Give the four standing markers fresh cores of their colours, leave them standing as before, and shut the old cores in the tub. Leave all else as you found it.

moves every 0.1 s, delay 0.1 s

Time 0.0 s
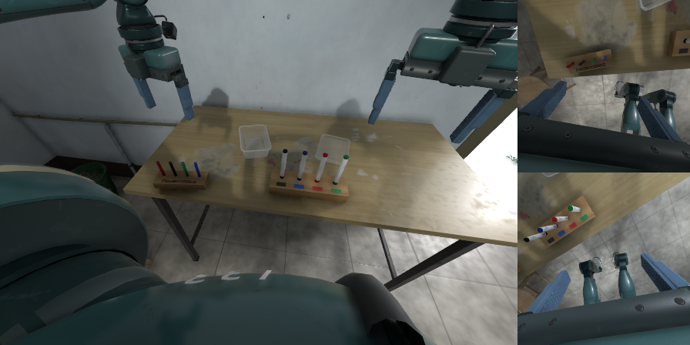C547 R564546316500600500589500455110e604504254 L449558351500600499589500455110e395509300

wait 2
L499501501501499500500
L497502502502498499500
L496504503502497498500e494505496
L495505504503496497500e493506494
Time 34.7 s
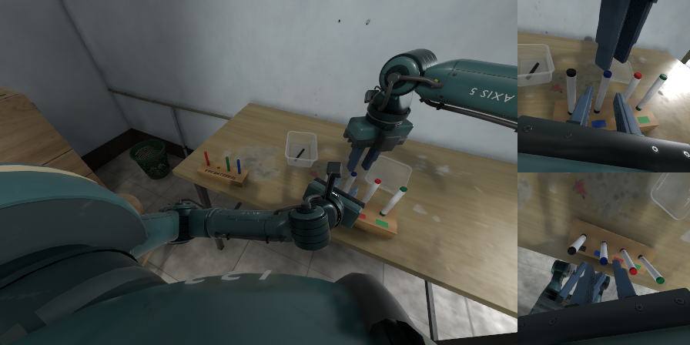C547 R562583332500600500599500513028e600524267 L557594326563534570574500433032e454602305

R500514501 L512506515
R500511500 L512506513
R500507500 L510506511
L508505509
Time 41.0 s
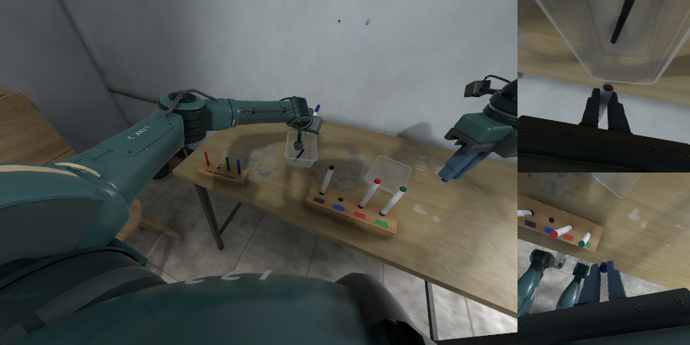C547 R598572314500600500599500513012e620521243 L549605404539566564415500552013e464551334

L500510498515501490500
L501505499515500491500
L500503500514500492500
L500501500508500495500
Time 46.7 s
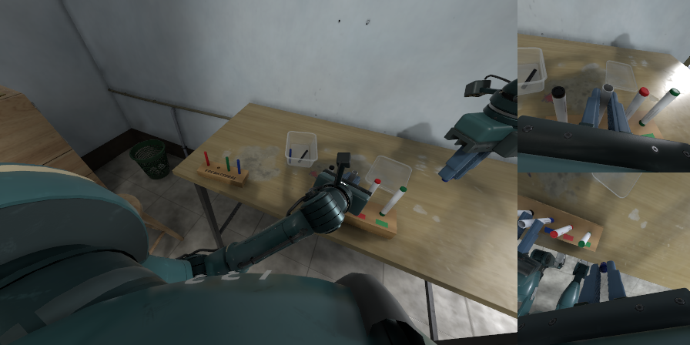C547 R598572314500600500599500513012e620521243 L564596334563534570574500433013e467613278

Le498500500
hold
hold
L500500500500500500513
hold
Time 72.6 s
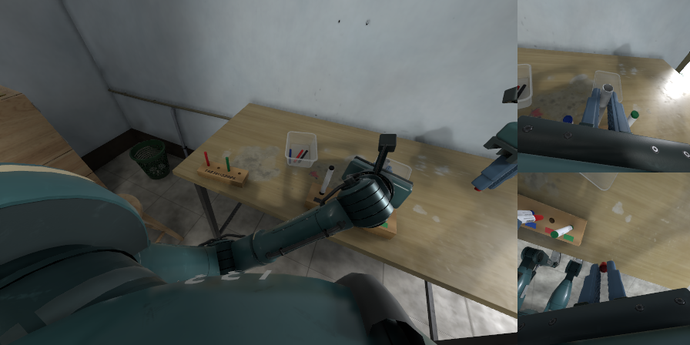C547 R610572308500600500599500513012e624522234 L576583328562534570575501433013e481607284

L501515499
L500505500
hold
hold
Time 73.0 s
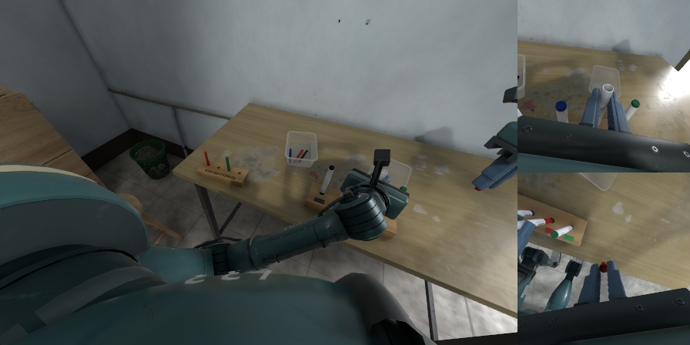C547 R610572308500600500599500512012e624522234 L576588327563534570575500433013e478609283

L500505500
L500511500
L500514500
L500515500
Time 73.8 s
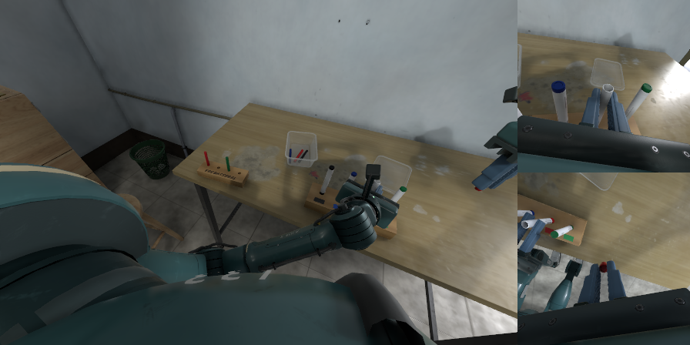C547 R610572308500600500599500512012e624522234 L576597328563534570575500433013e475611281

hold
L500500500499500500513
hold
L500500500
hold
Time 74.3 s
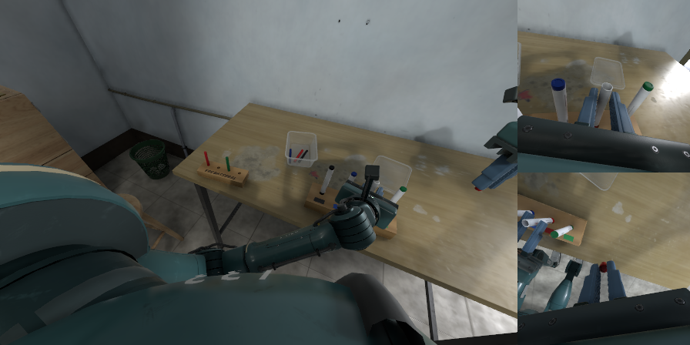C547 R610572308500600500599500513012e624522234 L576598327563534570575499433024e474611281

L498499498
L490495489
L480491482
L466491486499498501500e478507494
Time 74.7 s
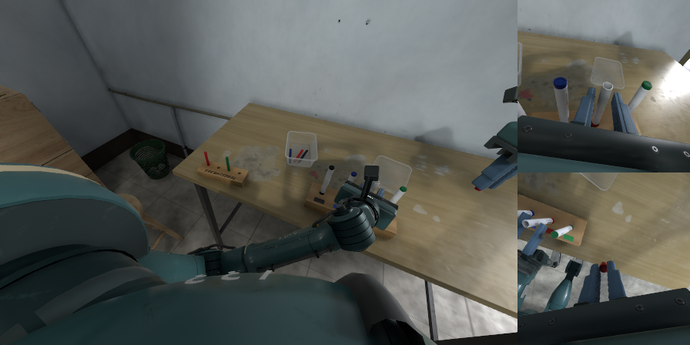C547 R610572308500600500599500513012e624522234 L575597326563534570575499433026e473611280

L455494497498496501500
L449498509498494502500
L448501517497493502500
L448502521497493502500e464502504
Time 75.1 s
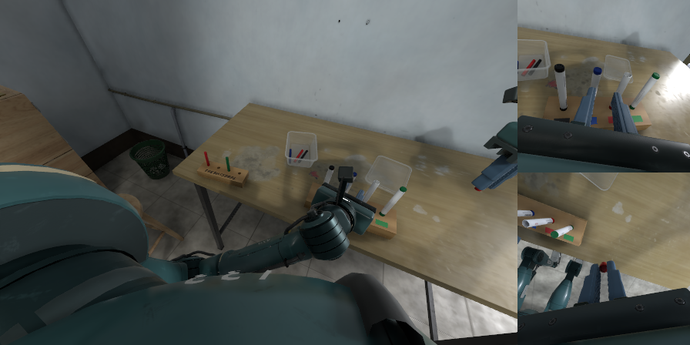C547 R610572308500600500599500513012e624522234 L555594324558537573578499438026e458615278

L448502522497493502500
L448502521497493501500
L448502520497493501500
L448502520497494502500
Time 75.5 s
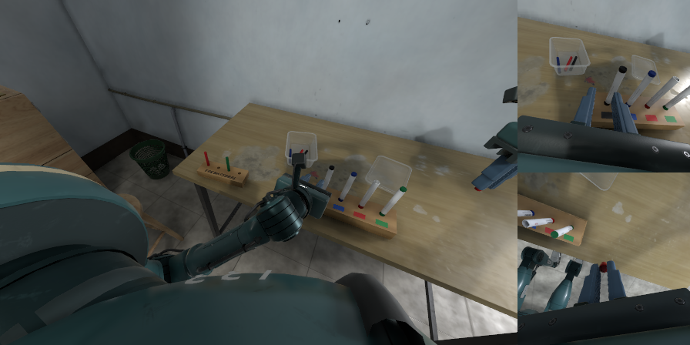C547 R610572308500600500599500513012e624522234 L532595333550542576584498446026e442614278

L448502520497494502500e460491504
L449502520497493502500e460488503
L448502521497493502500
L449502520497493502500
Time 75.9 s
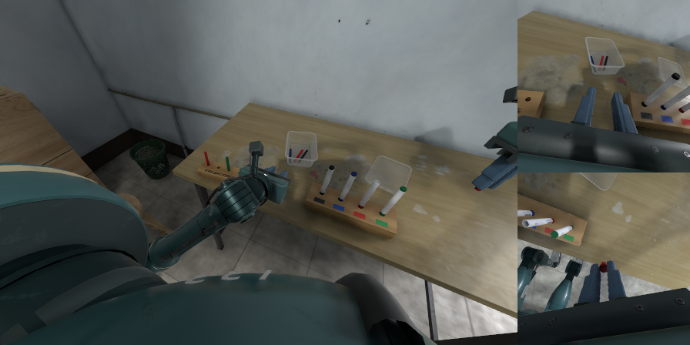C547 R610572308500600500599500513012e624522234 L510596342542547578589498454026e425609279

L448502520497493502500
L448502520497493502500
L449502520497493501500
L449502519497493501500
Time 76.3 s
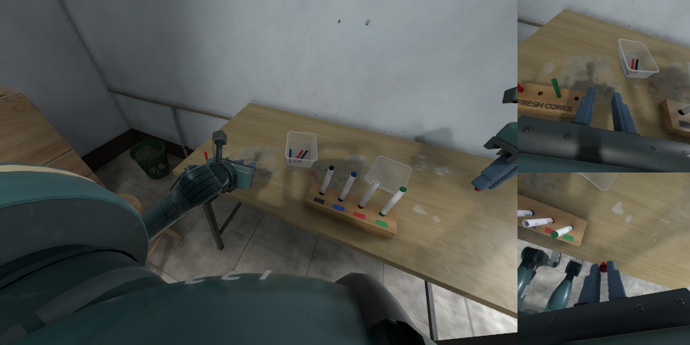C547 R610572308500600500599500512012e624522234 L491597350534551579592499462026e412604277

L449502519497494502500
L452501518497494502500e471477491
L456501517498494502500
L460502515498495502500
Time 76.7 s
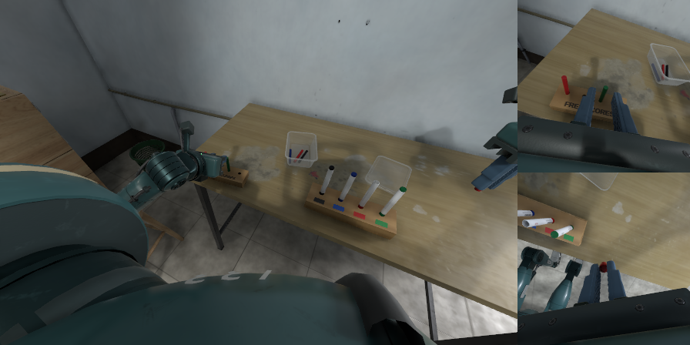C547 R610572308500600500599500513012e624522234 L469598358526555579595499470026e398594273

L464502513498495501500
L478500508
L492500503
hold
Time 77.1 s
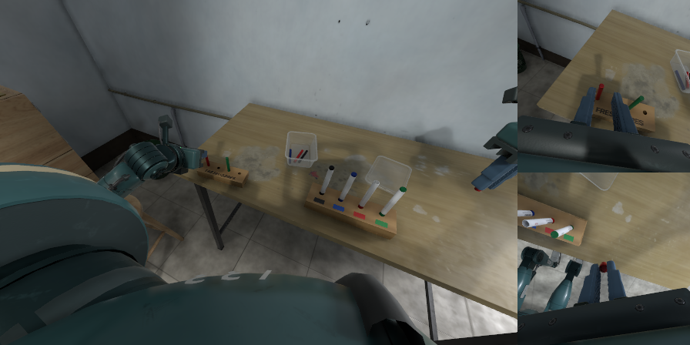C547 R610572308500600500599500512012e624522234 L455598363520557579597499476026e393589270

hold
L502505506
L503510513
L504513516
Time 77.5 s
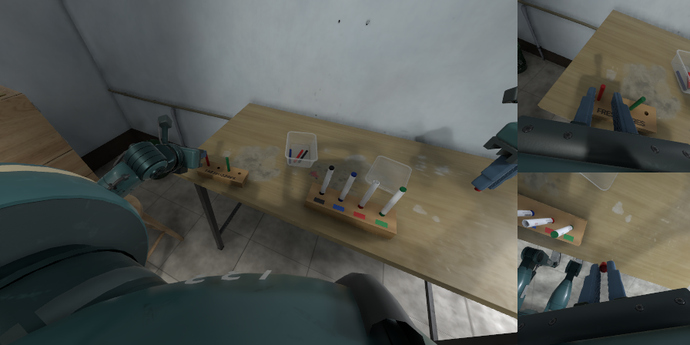C547 R610572308500600500599500512012e624522234 L455599364520557580597500476026e393589270

L504512515
L503510513
L502508511
L501504506
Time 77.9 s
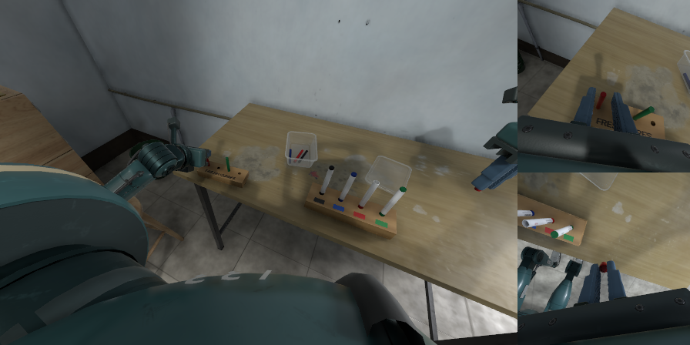C547 R610572308500600500599500512012e624522234 L457604371520557580597500476026e396591274

L501501502
hold
L500500500500500501474
hold
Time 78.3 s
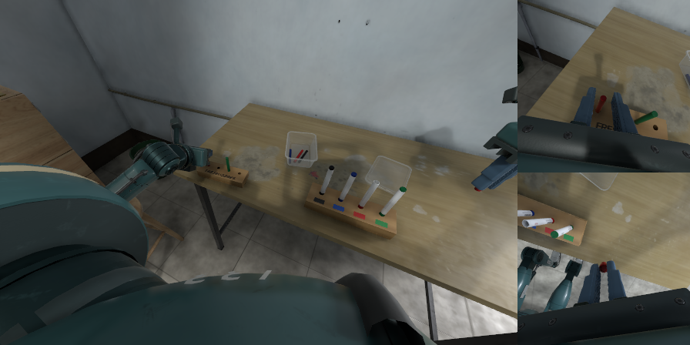C547 R610572308500600500599500513012e624522234 L457605372520557580597500476026e397591276

L500500500500500500500
hold
hold
hold
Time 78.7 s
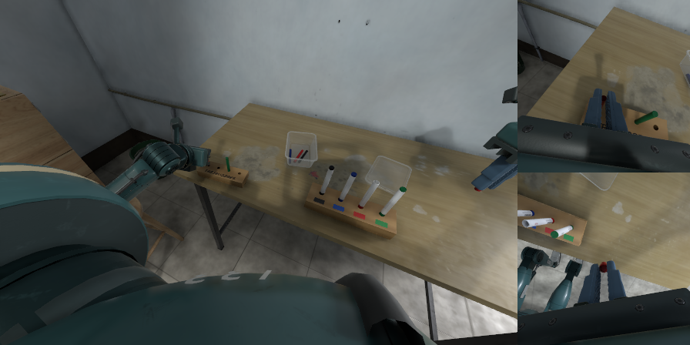C547 R610572308500600500599500512012e624522234 L457605372519557580597500476008e397591276

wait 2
L500483500
L502465500e493486517
L511455499500501500500
L522456498500502500500
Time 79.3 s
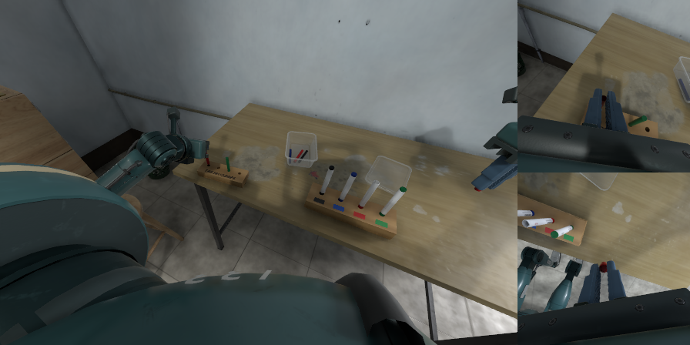C547 R610572308500600500599500512012e624522234 L458596372519557580597500476008e395589279

L537467496500504500500
L549478495500505500500
L555484495500506500500
L556485494500506500500
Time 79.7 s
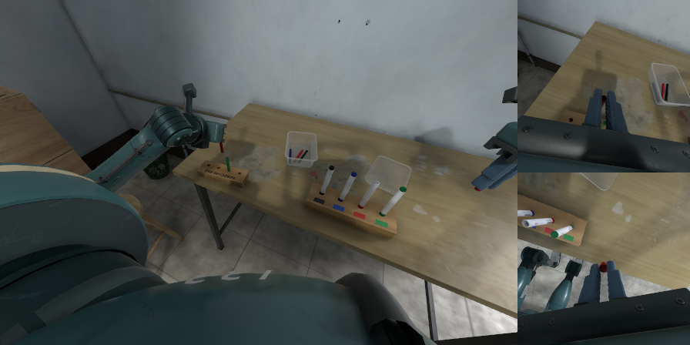C547 R610572308500600500599500512012e624522234 L475583370524558578596500471008e401585295

L556485494500506499500
L556485494500506499500
L556485494500507500500
L555485493500507500500
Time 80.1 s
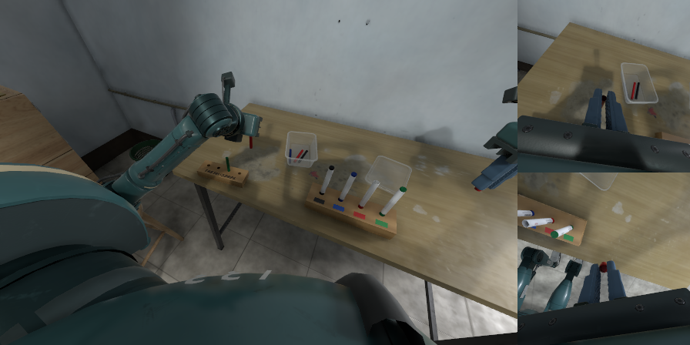C547 R610572308500600500599500512012e624522234 L502576367532558575592500461008e426589312

L555486490500506500500
L554488486500506500500
L553489481500506500500
L552490477500507499500
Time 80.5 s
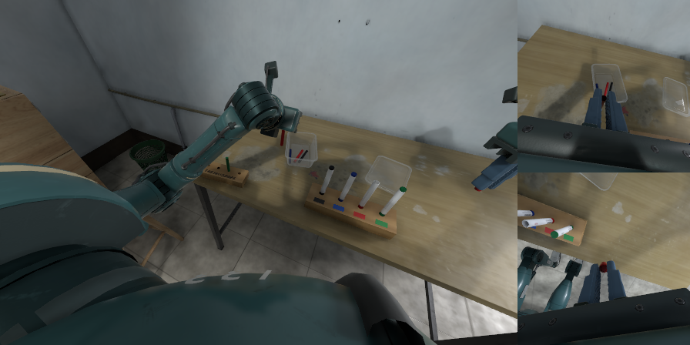C547 R610572308500600500599500512012e624522234 L522571363537558573589501454008e443588318

L549492473500507499500
L548494469500507500500
L547494466500506500500e540493499
L546494466500506500500e539492497
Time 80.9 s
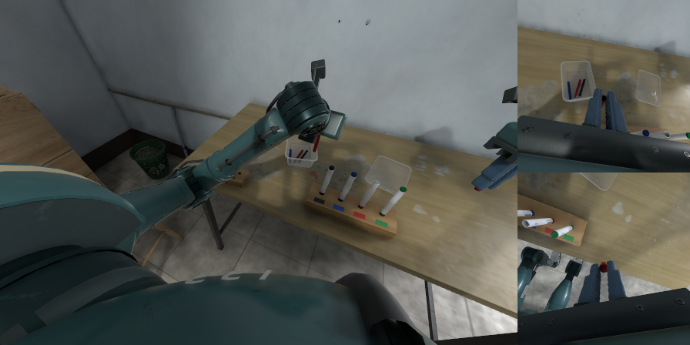C547 R610572308500600500599500512012e624522234 L546567349545558568583500445008e466586319

L546495465500507500500e539492494
L546495465500507500500
L546496466500507500500
L544498467500506499500
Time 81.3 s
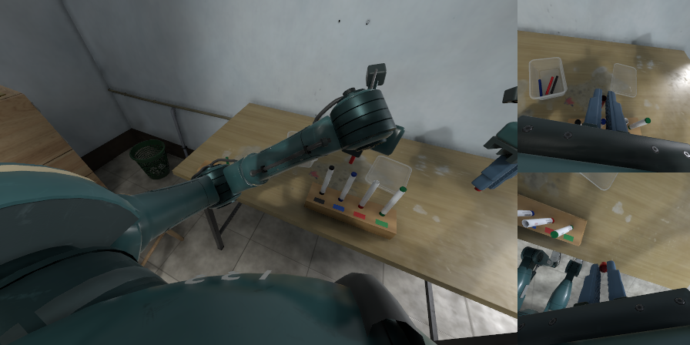C547 R610572308500600500599500513012e624522234 L566565334551558564578501437008e483582316

L532508476500504499500
L518517486500503500500
L507515494
L502506498
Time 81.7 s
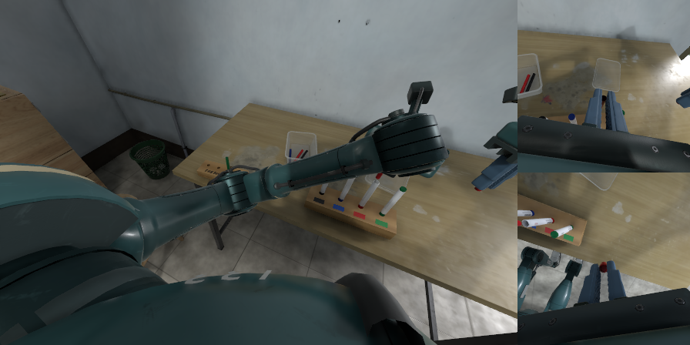C547 R610572308500600500599500513012e624522234 L575569326554558561575501434008e489583312

hold
hold
L500501501
L500503501
L500506500
